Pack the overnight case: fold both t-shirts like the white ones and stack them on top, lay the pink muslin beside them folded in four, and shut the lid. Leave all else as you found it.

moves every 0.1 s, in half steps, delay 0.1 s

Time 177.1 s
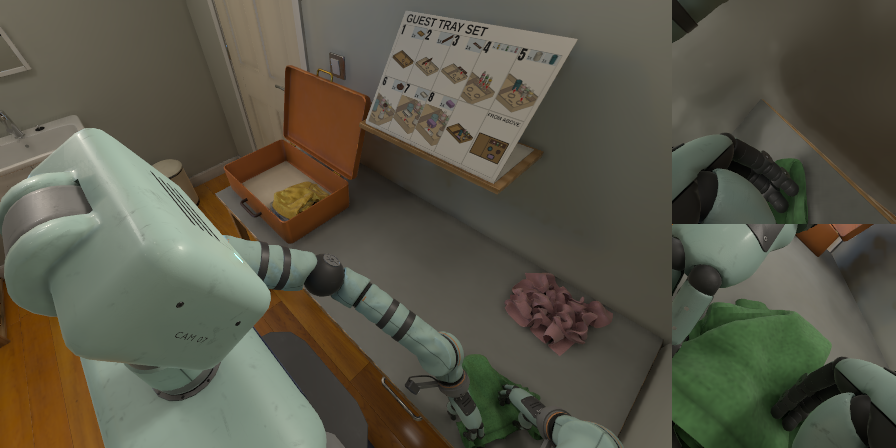C546 R585702295500600500476500597030t513518605i518560605m503561605e537663229 L557705290503600496440505580023t513479605i518441606m504445605e485637346

Rm500504501 Lt500503501
Li500501500
Lt500502500i500501499m500494502
Li499501499
L497504503t500501500i499502499
Rt500501501i500498500m500499501 Lt500498500i500503500m500500501
Rt500506500i500495499m500498500 L497502500t501495499i500503500m500501500
Rt502522494i500485496m500493498 Lt502482495i500510497m500506498
Rt504535485i499477491m500488495 Lt503470488i499518493m500511496
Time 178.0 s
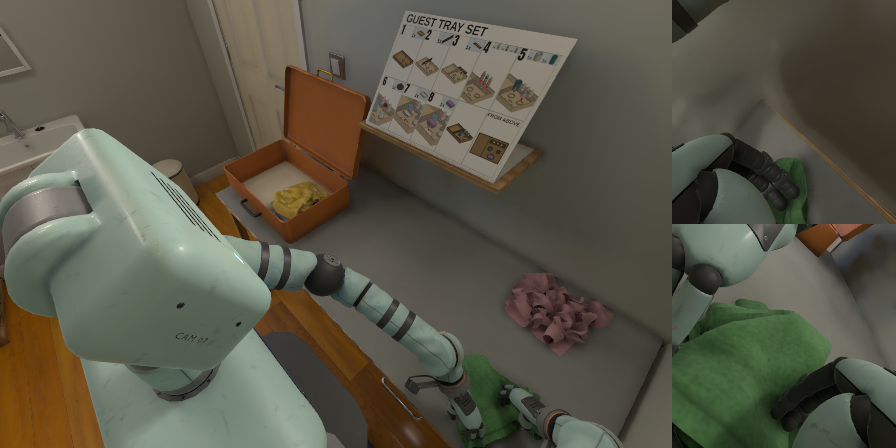C546 R585703295500600500476500597025t513520604i518557605m503559605e537663229 L557705290503600496440505580019t513476604i518445605m504444605e485637346

Ri499480492m500488496 L499502501t503471486i499519492m500512496
Rt501513495i500490497m500493499 L499502501t502486493i499510496m500507498
R497500500t501505499i501494499m500499502 Lt501493498i500506499m500501501
Rt500501501i501496500m500500502 L497502500t500498500i500503500m500498502
R499502499t500499501i500497500 Lt500501501i500502500
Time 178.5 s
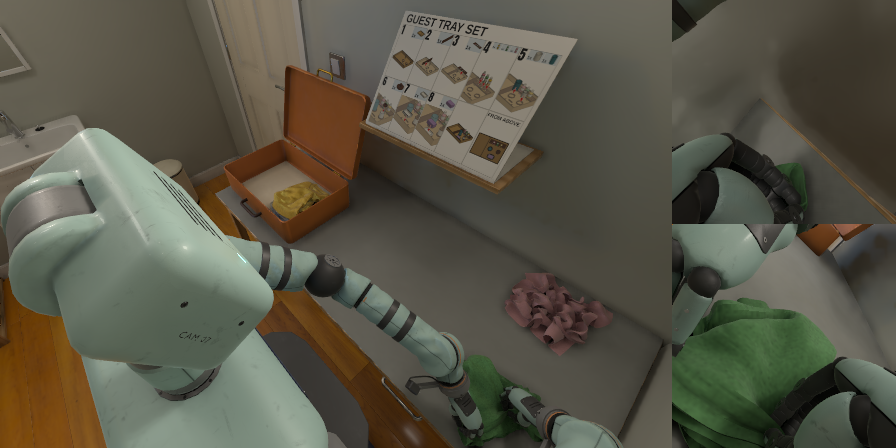C546 R585703295500600500476500597000t514536600i517548603m503550603e537663229 L557705290503600496440505580000t513463601i517452603m503453602e485637345

R499504499t499498501i500498500 L497504500t500502501i500501500m500499502
Rt499497502i500500501 Lt500503502i500500501m500498502
Rt499496502m500501501 Lt500503501i500499501
Rt500496502i500501501 Lt500503501
Rt500495501i500503500m500502501 Lt500503501i501497501m500497502
Rt500493502i500505501m500504502 L497504500t500504501i501496501m500495502
Rt500492501i500507501m500505501 Lt500505501
Rt499493501m500505501 Lt499506501i500495501m500494502
